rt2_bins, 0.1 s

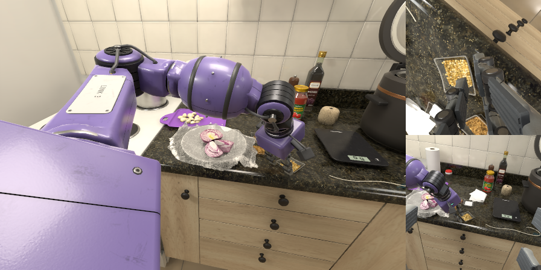R 413 -69 391, 57 77 -29, 78 -62 -10, 128. L 604 284 52, 47 2 -88, -88 -3 -47, 15. Camera 169 74 413, 47 70 -54, 83 -56 0

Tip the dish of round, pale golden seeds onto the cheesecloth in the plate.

0 128 128 128 128 128 128 0 131 128 124 128 128 128 237
